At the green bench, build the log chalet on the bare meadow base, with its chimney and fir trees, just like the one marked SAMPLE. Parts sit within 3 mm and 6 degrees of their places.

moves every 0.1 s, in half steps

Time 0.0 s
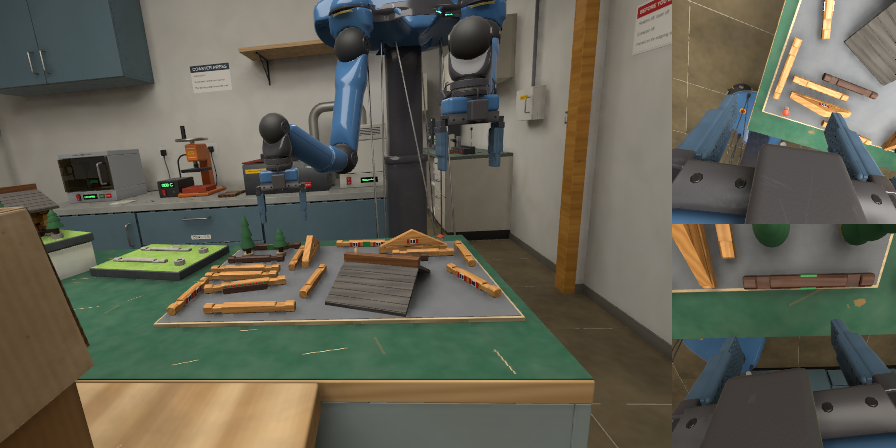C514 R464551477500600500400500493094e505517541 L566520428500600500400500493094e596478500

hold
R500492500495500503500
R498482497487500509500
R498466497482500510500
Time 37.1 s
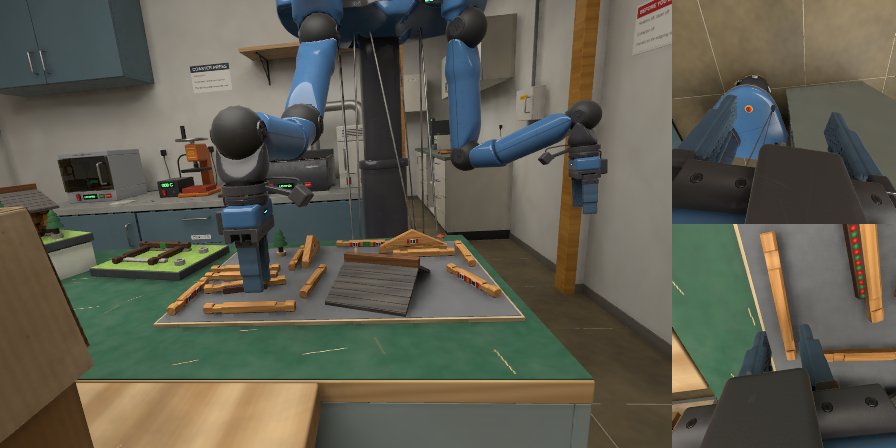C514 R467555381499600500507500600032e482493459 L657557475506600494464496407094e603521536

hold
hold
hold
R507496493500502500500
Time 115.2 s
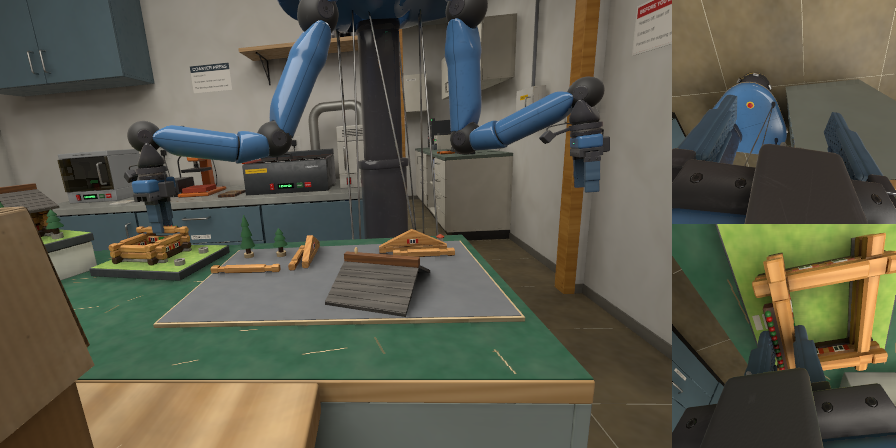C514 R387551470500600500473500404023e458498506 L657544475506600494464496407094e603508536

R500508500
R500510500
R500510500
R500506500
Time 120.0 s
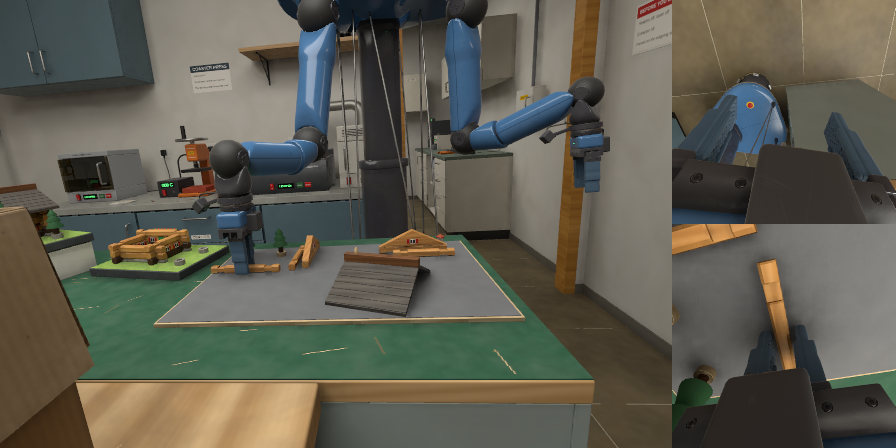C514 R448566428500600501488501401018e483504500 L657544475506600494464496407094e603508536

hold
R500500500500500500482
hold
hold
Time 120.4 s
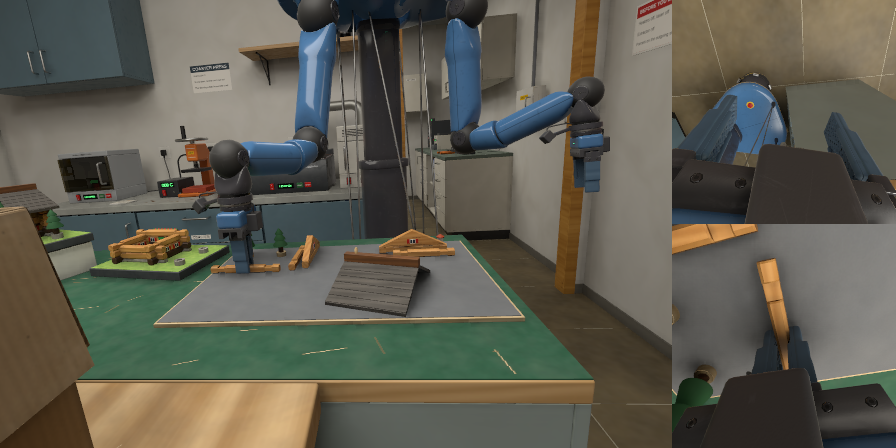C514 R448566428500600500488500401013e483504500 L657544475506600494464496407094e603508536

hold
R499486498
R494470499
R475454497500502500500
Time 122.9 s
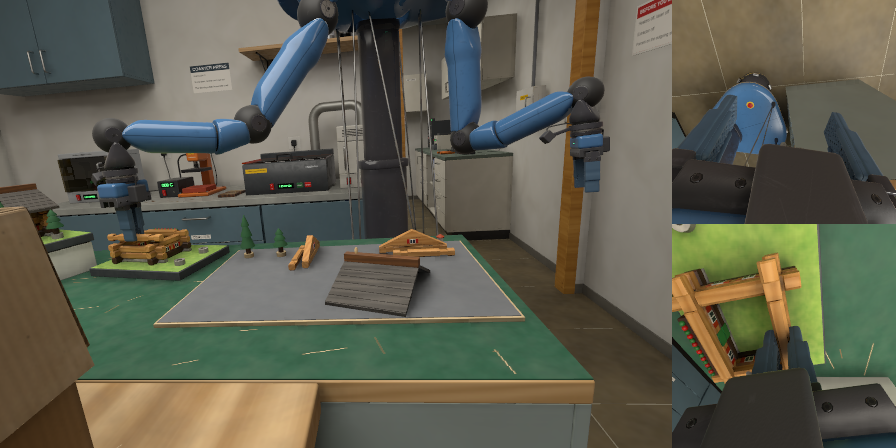C514 R381550449500600500473500404013e447488493 L657544475506600494464496407094e603508536

R502506499500502500500
R501510497
R499510498
R500510500
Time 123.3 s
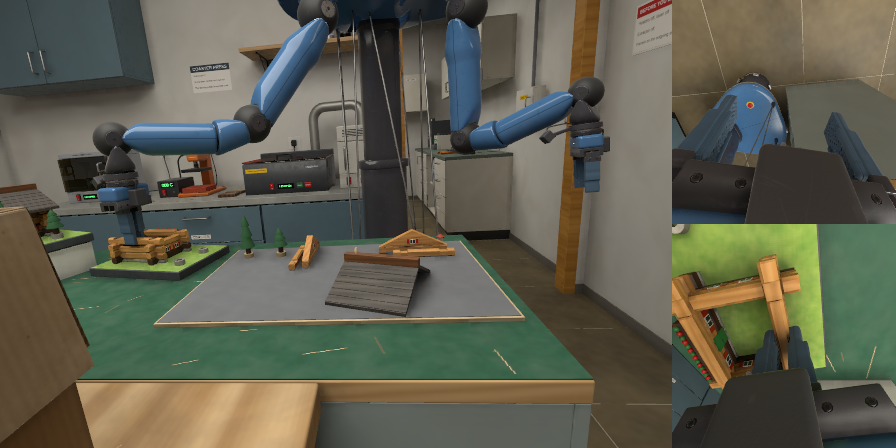C514 R381552448500600500472500404013e447488493 L657544475506600494464496407094e603508536

R500510500
R501508502
hold
hold
R500500500
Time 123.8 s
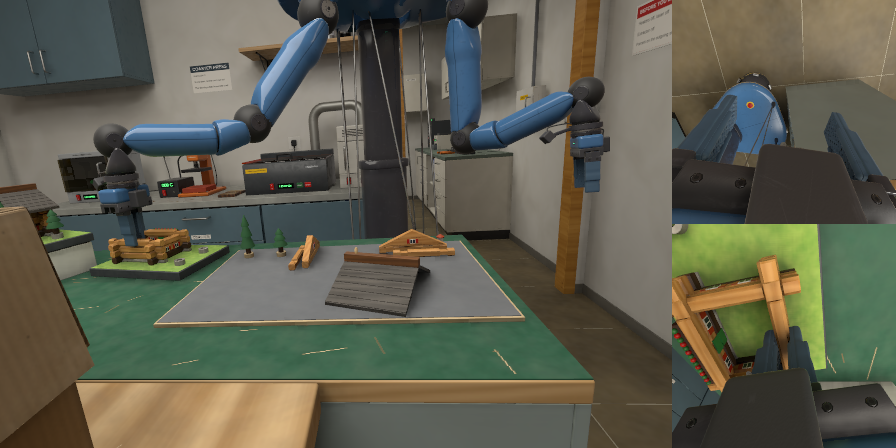C514 R381552448500600500472500404013e447488493 L657544475506600494464496407094e603508536

hold
hold
hold
R500500500500500500513
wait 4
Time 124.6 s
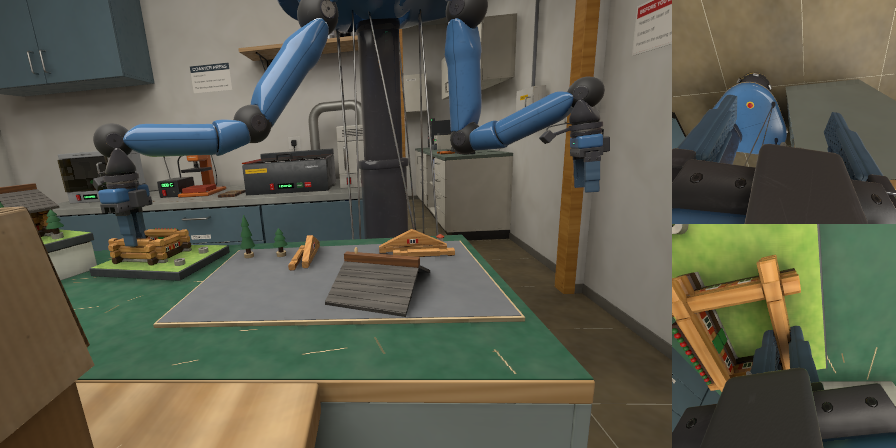C514 R381552448500600500472500404023e447488493 L657544475506600494464496407094e603508536

hold
hold
R500490500
R503476501
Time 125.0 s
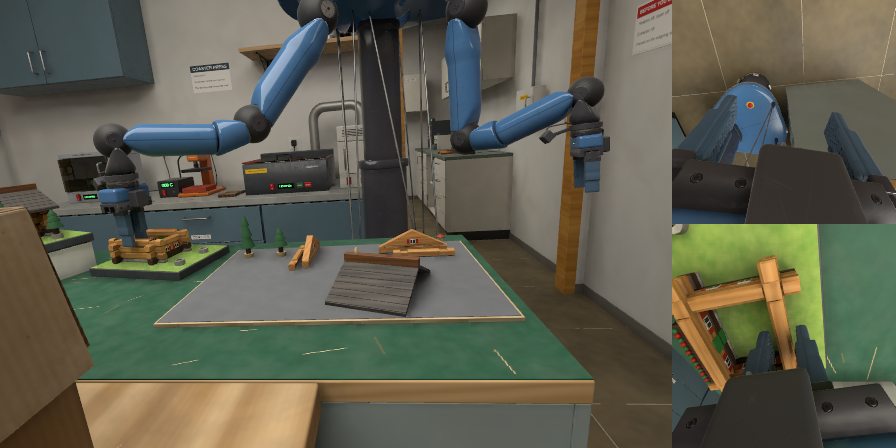C514 R381552448500600500472500404026e447488493 L657544475506600494464496407094e603508536

R522462501
R546452497500498500500
R572460495
R597474493500496500492
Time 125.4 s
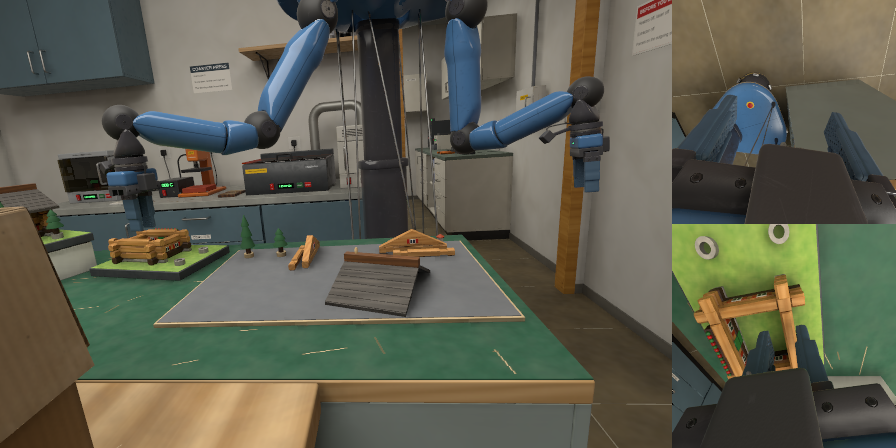C514 R390543448499600500473500404026e454493495 L657544475506600494464496407094e603508536

R611488492
R612498491501496497500
R611502492501496497500
R611504492501496497500
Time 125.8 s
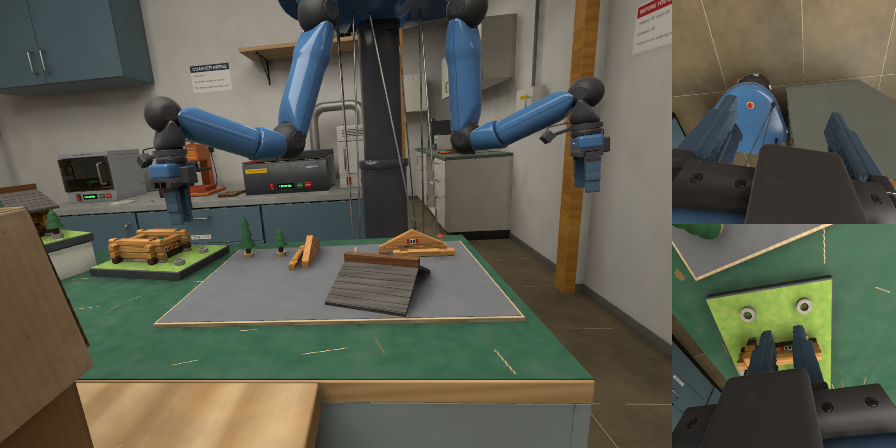C514 R411541446500600500475500403020e470501500 L657544475506600494464496407094e603508536

R611506492499496498500
R612504491500496500500
R612504491500496500500
R612504491499496498500
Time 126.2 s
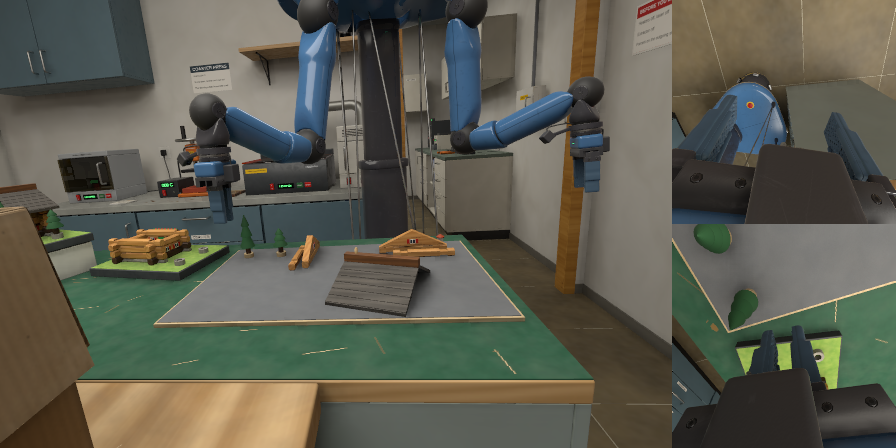C514 R439542443499600500479500402018e483505507 L657544475506600494464496407094e603508536

R611504492499496498500
R610504490497496499500
R610504490499496498500
R611504492499496498500
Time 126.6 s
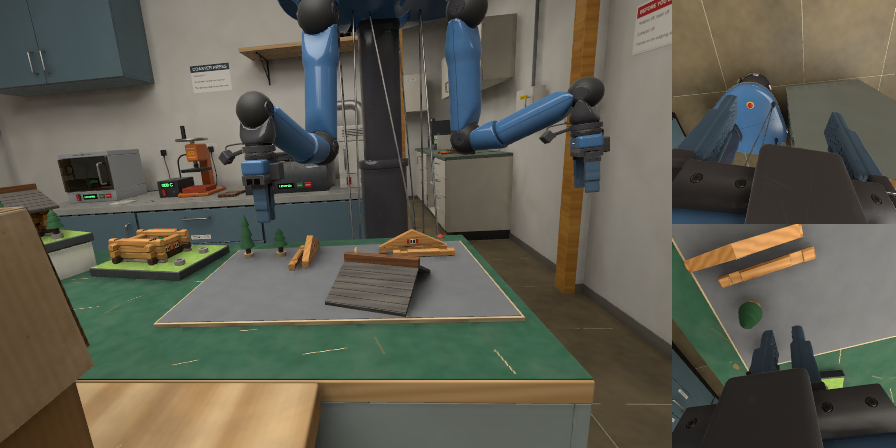C514 R463542441499600499482498402018e491507514 L657544475506600494464496407094e603508536

R612504491501496497500
R612504491501496497500
R612504491501496497500
R612504491501496497500
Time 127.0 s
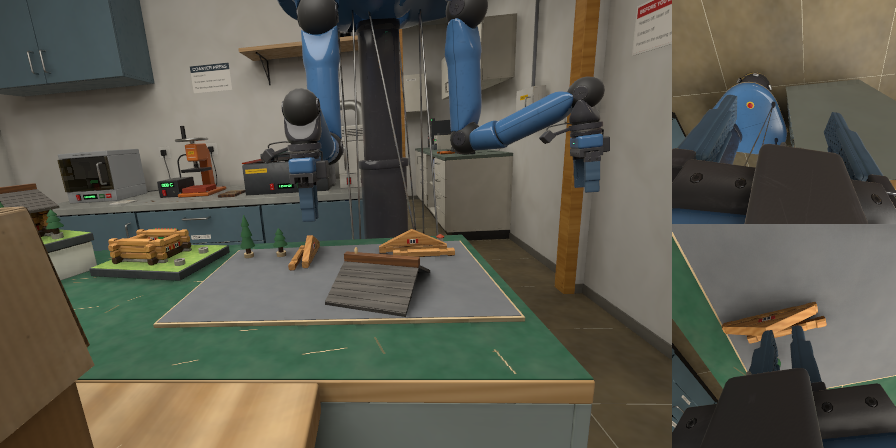C514 R484543440499600499484499401018e494508516 L657544475506600494464496407094e603508536

R611504492502496499500
R611504492502496499500
R612504491501496497500
R612504491501496497500
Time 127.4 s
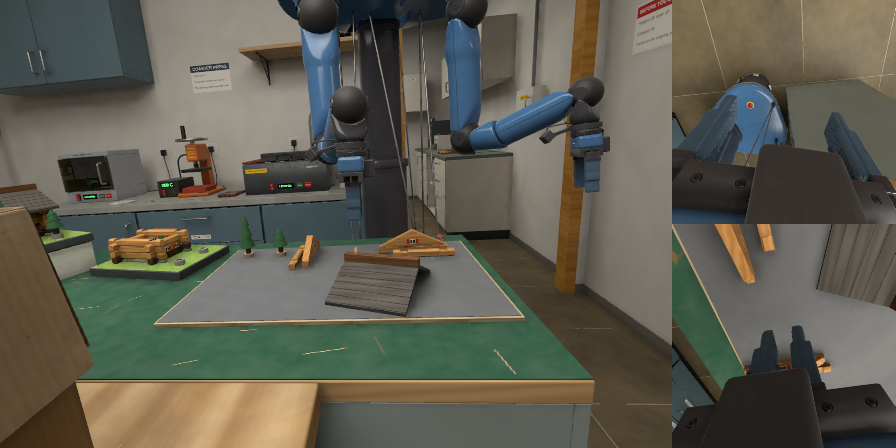C514 R512544437499600500488500401018e497507513 L657544475506600494464496407094e603508536

R612508491
R610512490501496497500
R596518492
R576524493500498500500
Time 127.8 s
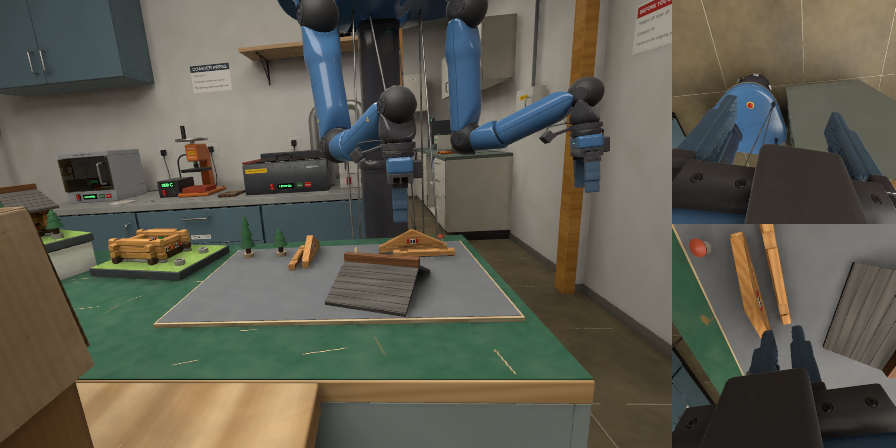C514 R533546435500600500490500400018e503506506 L657544475506600494464496407094e603508536

R547524496500498500500
R522520498
R507512500
R501504502499500498500
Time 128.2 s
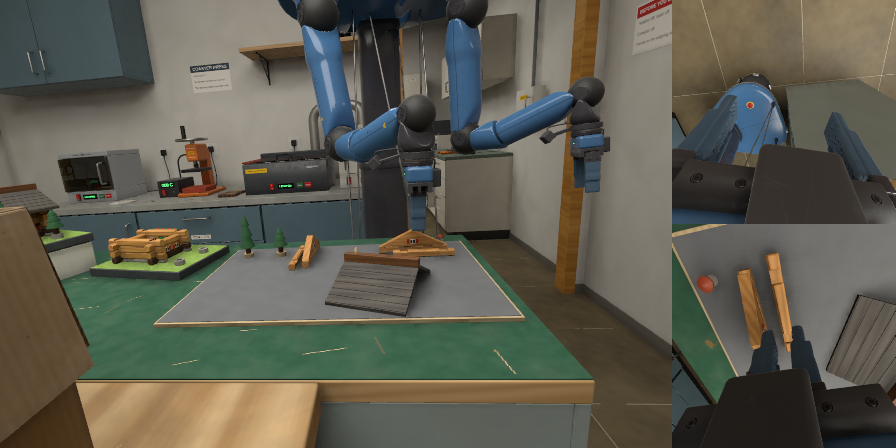C514 R542551435499600500491500400018e505505504 L657544475506600494464496407094e603508536

hold
hold
R506504499
R511510498
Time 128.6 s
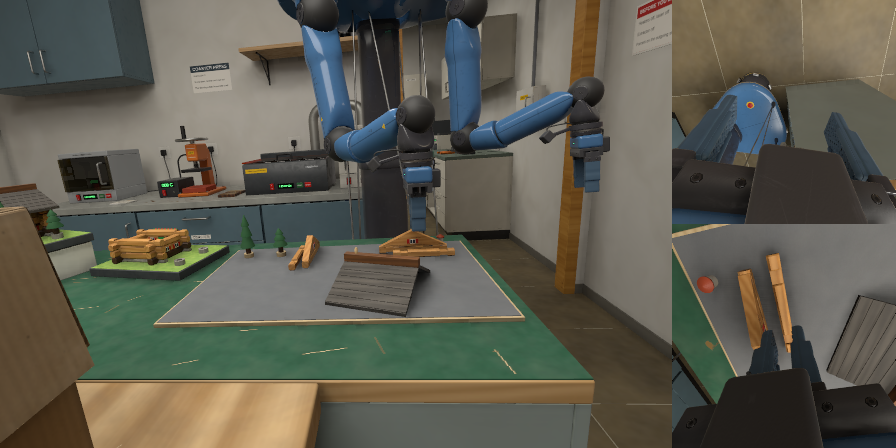C514 R542552435500600500491500400018e505505505 L657544475506600494464496407094e603508536

R511516498
R508522497500502500500
R506528499
R503534501
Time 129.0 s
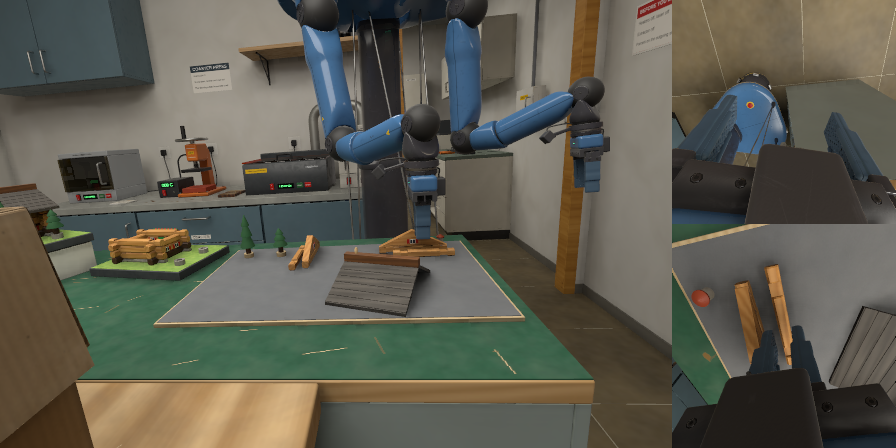C514 R544556434500600500490500401018e506505504 L657544475506600494464496407094e603508536

R501532502
R500528500
R500524500
R500522500
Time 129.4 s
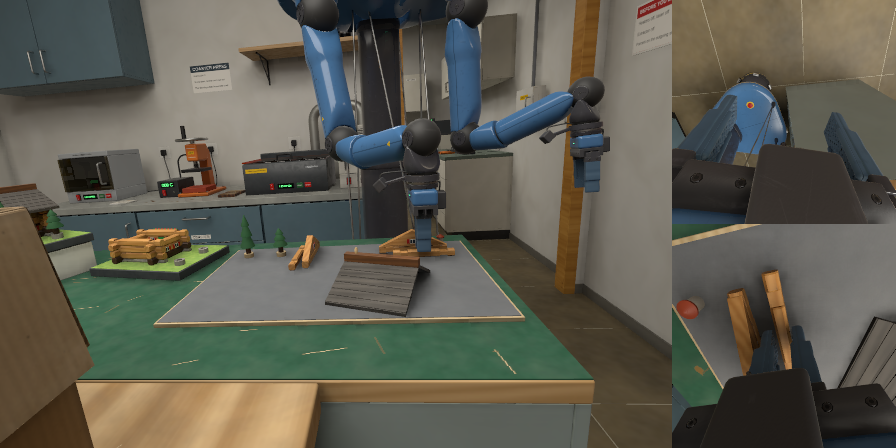C514 R544563434500600500490500400018e506505504 L657544475506600494464496407094e603508536

R500516500
R500510500
hold
R500500500
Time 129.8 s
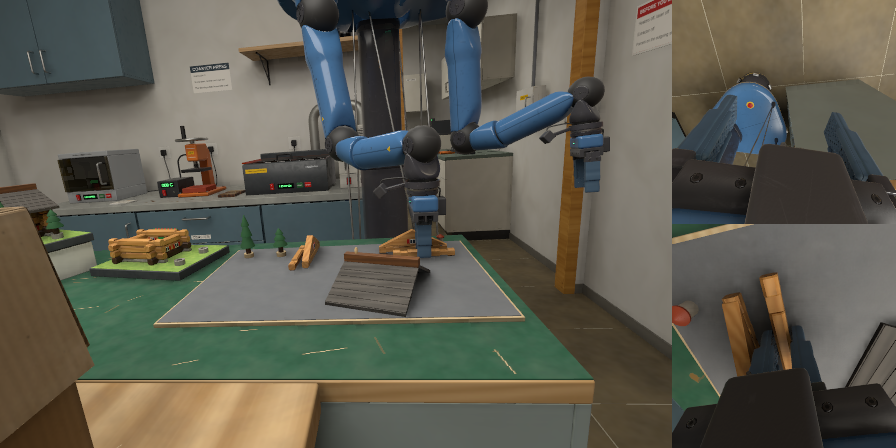C514 R544566434500600500490500400018e506505504 L657544475506600494464496407094e603508536

R500500500500500500482
hold
hold
hold
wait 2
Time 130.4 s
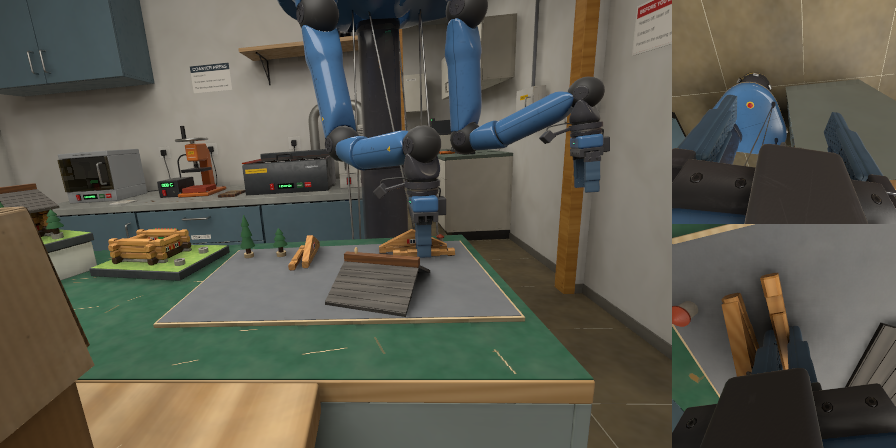C514 R544566434500600500490500400013e506505504 L657544475506600494464496407094e603508536

hold
hold
R500484500
R497468499
R483454496500506500500
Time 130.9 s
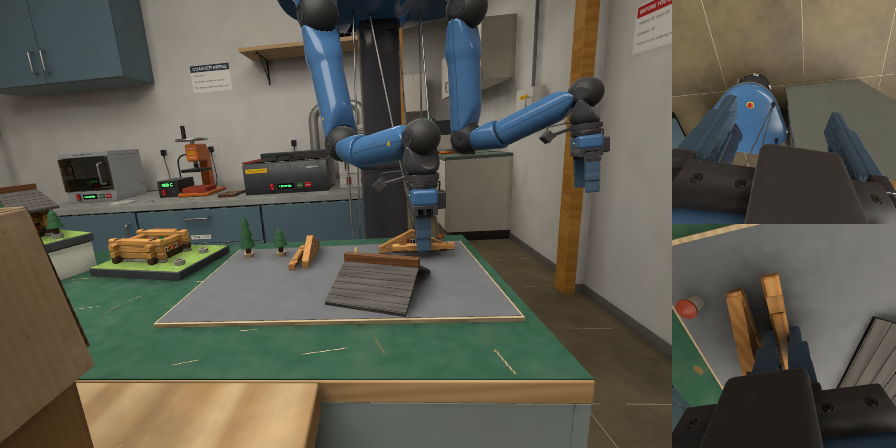C514 R544561434500600500489500401013e506505504 L657544475506600494464496407094e603508536

R463448490500512500500
R434456482500520500500
R410468476500528500500
R400480476500532500500
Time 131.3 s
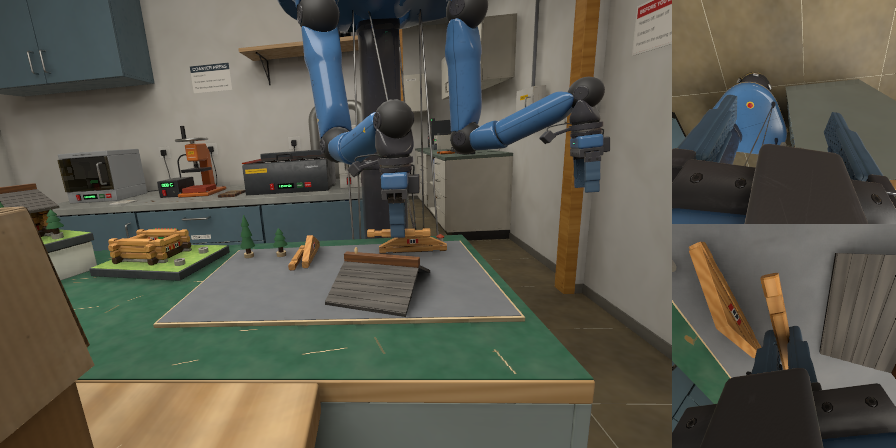C514 R528552430501600500472500404013e502505505 L657544475506600494464496407094e603508536

R396486478501534502500
R394490481501536502500
R394492486501536502500
R395492490499534503500
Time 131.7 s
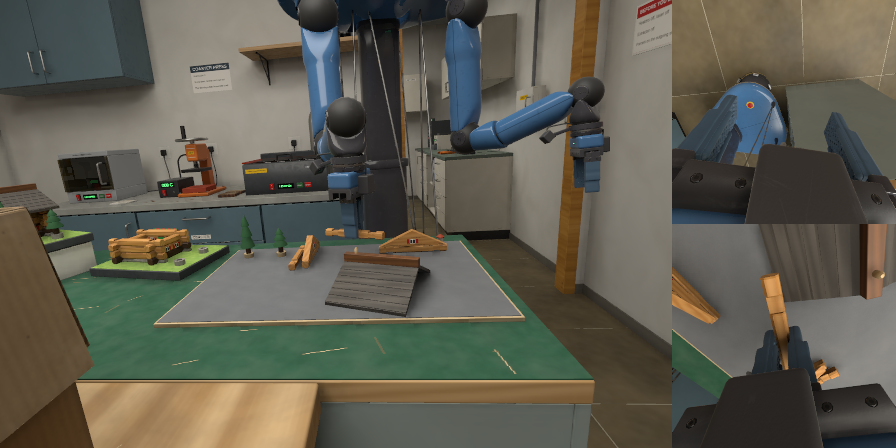C514 R504550426501600500448501415013e497506504 L657544475506600494464496407094e603508536

R393492494499534503500
R392492497500536500500
R393492499500536500500
R393492503499536503500
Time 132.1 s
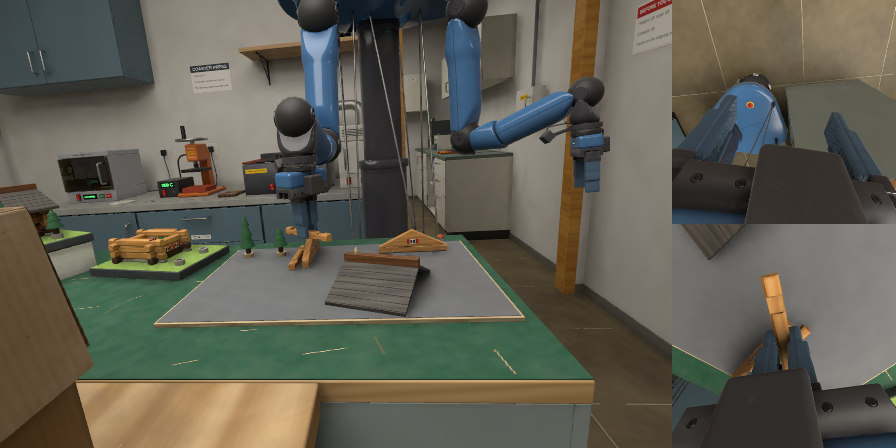C514 R481548426501600500427501432013e492505503 L657544475506600494464496407094e603508536

R394492508499536503500
R394490512501536502500
R395490516501536502500
R395492521501536502500
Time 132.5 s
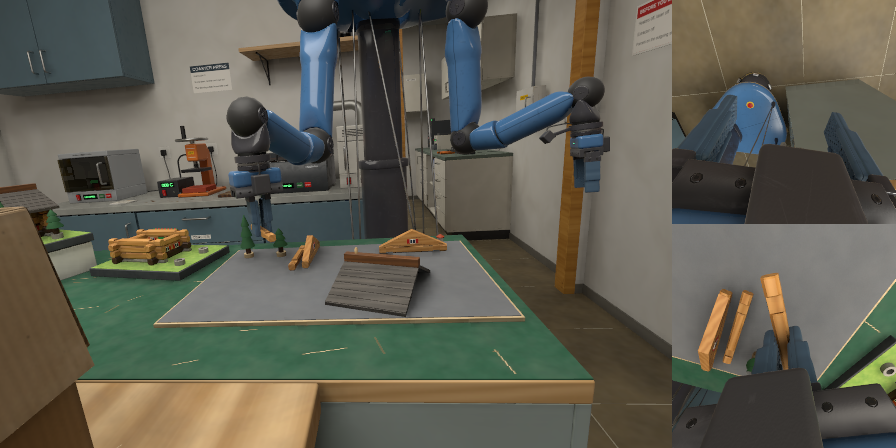C514 R457546429501600500411501455013e486505502 L657544475506600494464496407094e603508536

R396492525500536500500
R397490527500536500500
R397492532501536502500
R399490535499534503500
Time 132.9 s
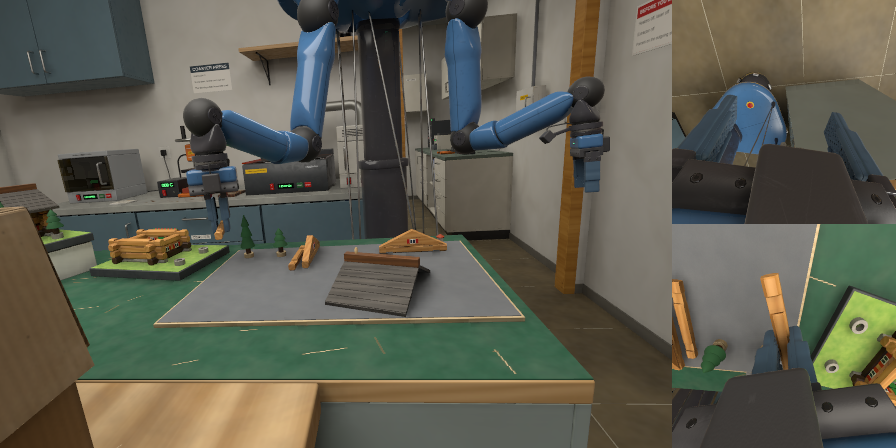C514 R434545436501600500402501481013e479503500 L657544475506600494464496407094e603508536

R402490540501534502500
R403492544501534502500
R404494546501534502500
R405496548500534500500
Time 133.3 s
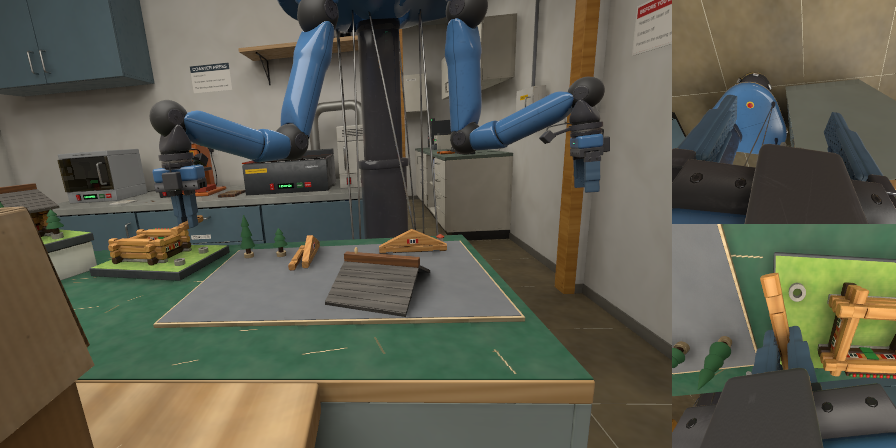C514 R413543446501600500400501508013e470501500 L657544475506600494464496407094e603508536

R410500549500532500500
R423508543501528502500
R442516536501522502500
R467520523501512502500
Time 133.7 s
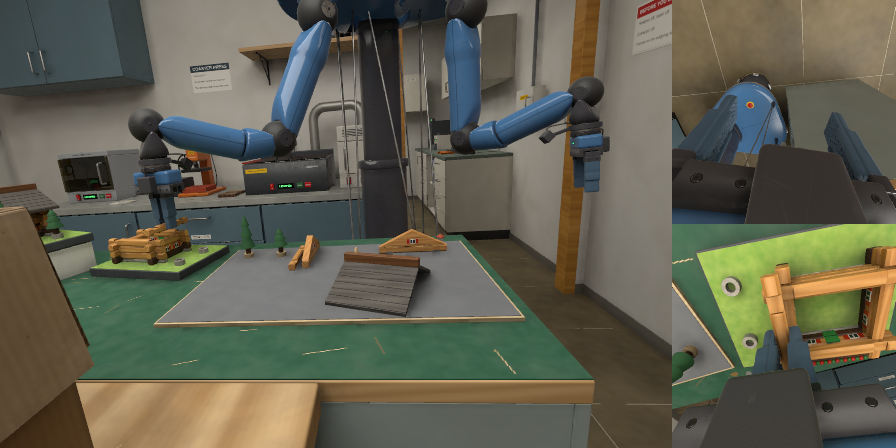C514 R397546455501600500404501527013e462498501 L657544475506600494464496407094e603508536

R485516510499504503500
R497508502
R500502500500500500500
hold
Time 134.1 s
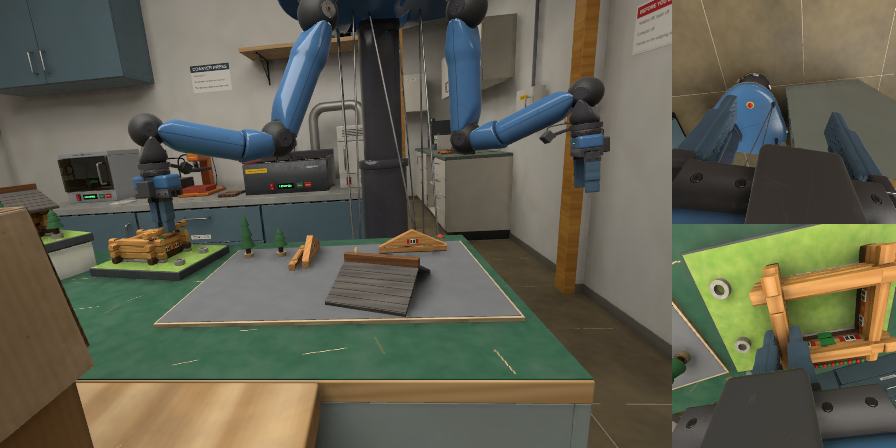C514 R396548455500600500404500528013e461498501 L657544475506600494464496407094e603508536

hold
R502504499
R502506499500502500500
R502508499
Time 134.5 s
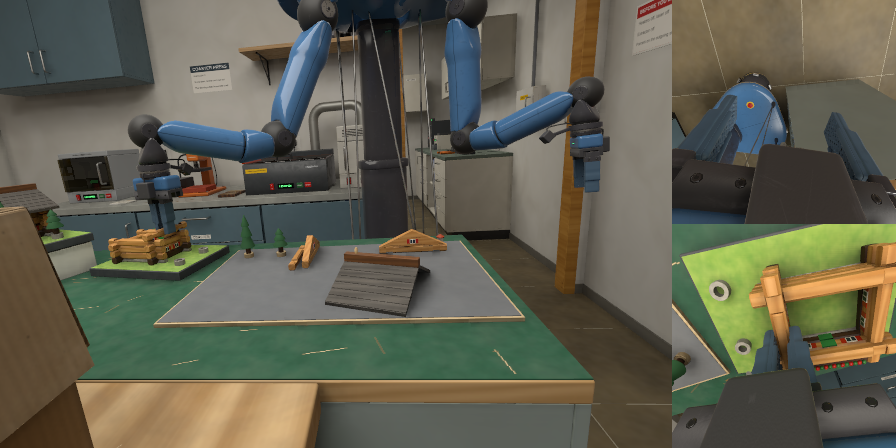C514 R396548455500600500404500528013e461498501 L657544475506600494464496407094e603508536

R500510500
R500512500
R500510500
hold
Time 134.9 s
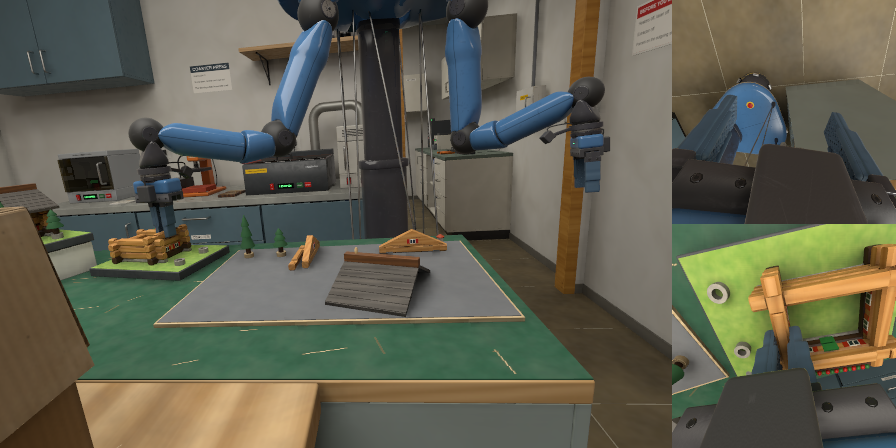C514 R396550455500600500404500528013e461498501 L657544475506600494464496407094e603508536

R500506500
hold
hold
R500500500
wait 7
R500500500500500500513
hold
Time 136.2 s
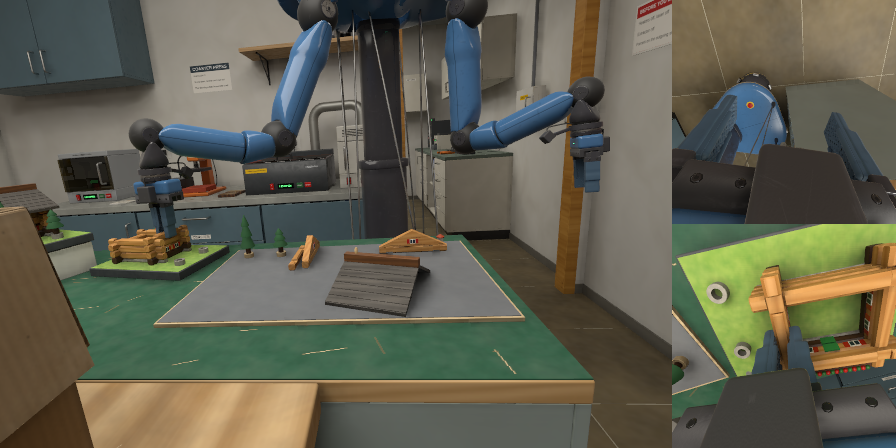C514 R396550455500600500404500528013e461498501 L657544475506600494464496407094e603508536

hold
hold
hold
hold
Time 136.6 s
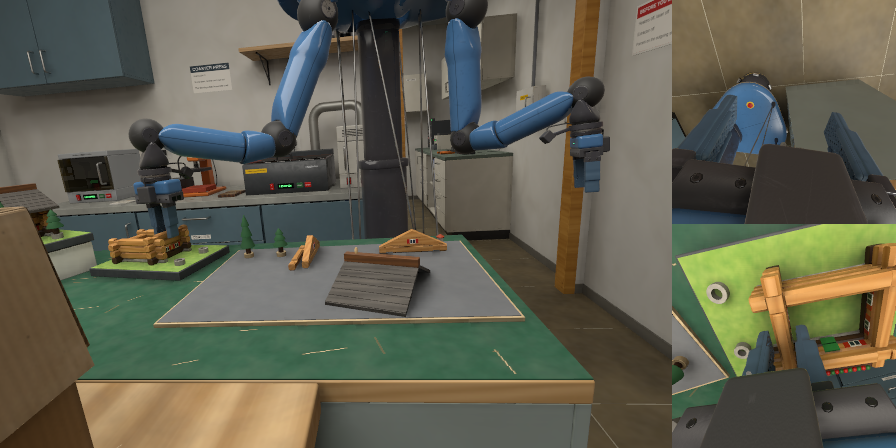C514 R396551455500600500404500528026e461498501 L657544475506600494464496407094e603508536

R500496500
R500486500
R505474497
R522462486500498500500
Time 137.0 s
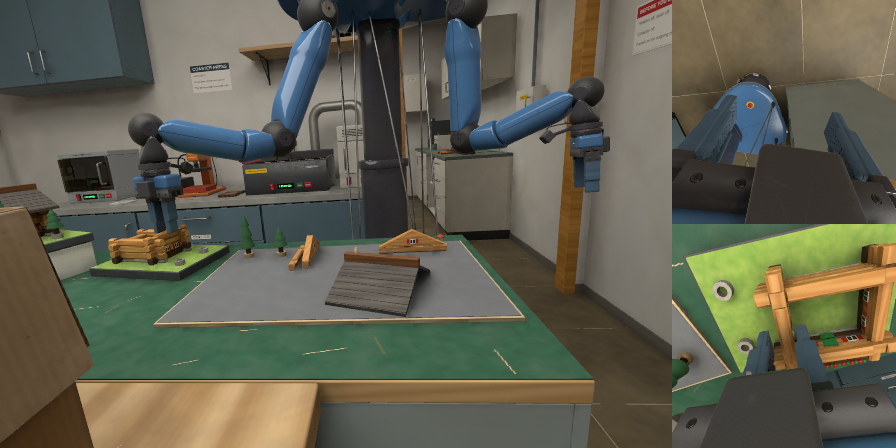C514 R397547454500600500404500528026e462498501 L657544475506600494464496407094e603508536

R543458475500496500500
R565470464500494500500
R585486459500494500496
R593498460500494500500
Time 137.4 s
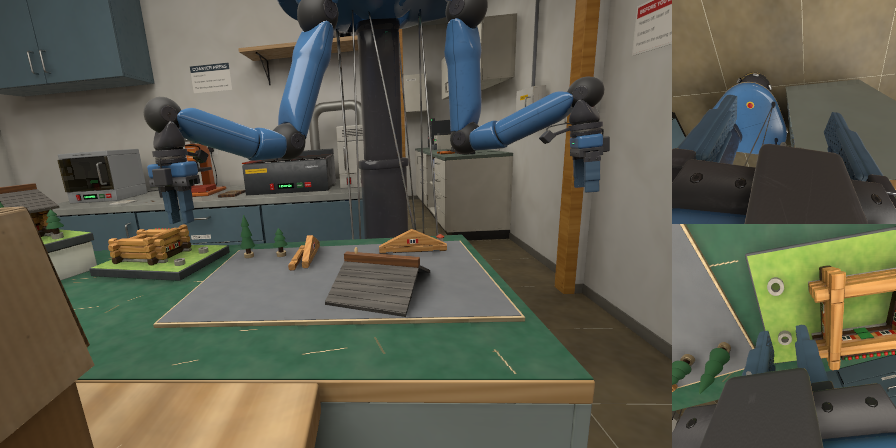C514 R413541446499600500403499524026e468501500 L657544475506600494464496407094e603508536

R595504467499494498500
R595510471499494498500
R597512477499492498500
R599512485499492498500
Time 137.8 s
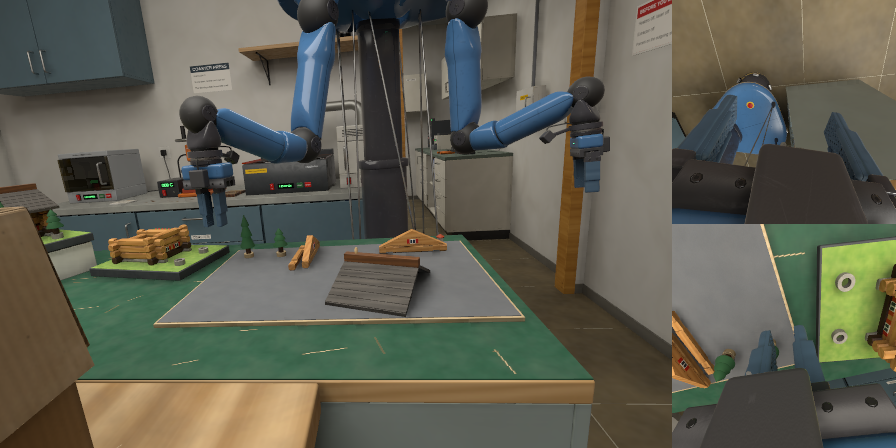C514 R432543440500600500402500519022e479504503 L657544475506600494464496407094e603508536

R599512492502494499500
R600512498502494499500
R599510504499494498500
R599512511499492498500
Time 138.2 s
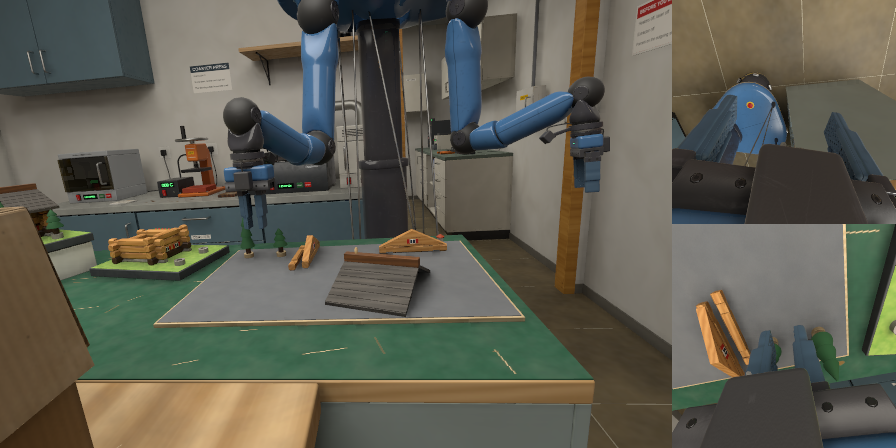C514 R457546440499600500401500514022e488506510 L657544475506600494464496407094e603508536

R595514516499492498500
R582512517
R564512516500496500500
R541510512
